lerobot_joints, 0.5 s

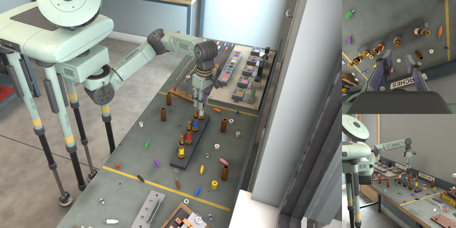R joints -64 116 73 90 63 105 -17, 698 111 1050, 0 0 -100, 29 96 0, 34. Torso joints 602. Base. Camera 1084 -860 1854, -37 67 -64, 87 48 0
{"j1.pos": -64.5, "j2.pos": 115.7, "j3.pos": 72.8, "j4.pos": 90.5, "j5.pos": 63.2, "j6.pos": 105.1, "j7.pos": -17.0, "grip.pos": 28, "t1.pos": 602.1, "forward.pos": 0.0, "left.pos": 0.0, "turn_left.pos": 0.0}

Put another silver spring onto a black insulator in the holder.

{"j1.pos": -64.6, "j2.pos": 115.8, "j3.pos": 72.8, "j4.pos": 90.5, "j5.pos": 63.3, "j6.pos": 105.1, "j7.pos": -16.9, "grip.pos": 28, "t1.pos": 602.1, "forward.pos": 37.6, "left.pos": -61.4, "turn_left.pos": -14.2}
